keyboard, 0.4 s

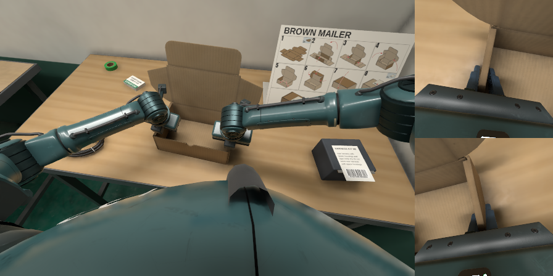R 81 533 376, 9 93 36, 97 0 -25, 9. L -148 530 443, -4 89 45, 95 17 -26, 19. Base. Head 9 54. Camera 555, 0 81 59, 100 0 0

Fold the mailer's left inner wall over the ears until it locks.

R> x9 L> a3 f10 w1 i1 j2
